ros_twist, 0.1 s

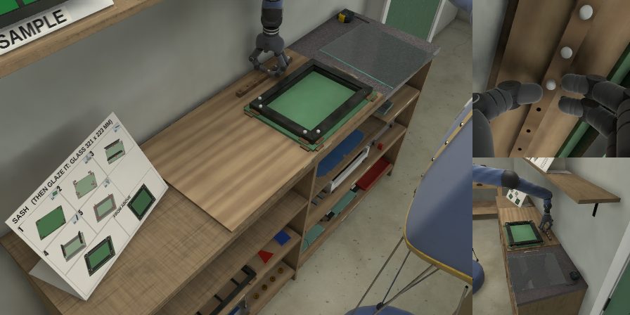R 866 -500 36, 0 0 -100, -98 -18 0, 19, tips 0 -22 159, 15 20 160, -15 20 160. Base. Camera 163 823 1124, 37 -58 -73, -84 -54 0

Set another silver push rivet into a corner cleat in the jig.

twist: {linear: {x: 0.000, y: 0.000, z: 0.000}, angular: {x: 0.00, y: 0.00, z: 0.00}}
gripper: {position: 0.010}
thumb: {thumb_x: 0.000, thumb_y: 0.000, thumb_z: 0.000}
index: {index_x: 0.000, index_y: 0.000, index_z: 0.000}
middle: {middle_x: 0.000, middle_y: 0.000, middle_z: 0.000}
cmd_vel: {linear: {x: 0.000, y: 0.000}, angular: {z: 0.00}}
